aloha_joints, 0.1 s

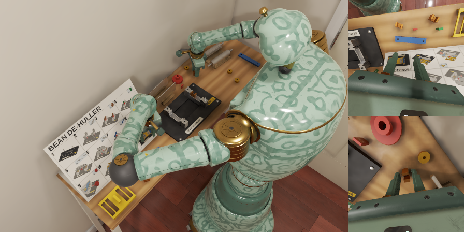R joints 61 32 -80 76 93 -92 16, 494 -203 23, -1 0 -100, 83 -56 -1, 29. L joints 85 61 -101 120 104 -91 -111, 372 268 138, -1 0 -100, 34 94 -1, 40. Torso joints 434. Base. Camera -138 708 1286, 36 -42 -83, -76 -65 0
[1.480, 1.058, -1.769, 2.096, 1.818, -1.586, -1.945, 0.36, 1.072, 0.554, -1.403, 1.333, 1.623, -1.603, 0.285, 0.26, 0.434, 0.000, 0.000, 0.000]

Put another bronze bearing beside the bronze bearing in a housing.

[1.479, 1.057, -1.769, 2.095, 1.818, -1.586, -1.946, 0.36, 1.067, 0.558, -1.400, 1.336, 1.617, -1.594, 0.280, 0.10, 0.434, 0.000, 0.000, 0.000]
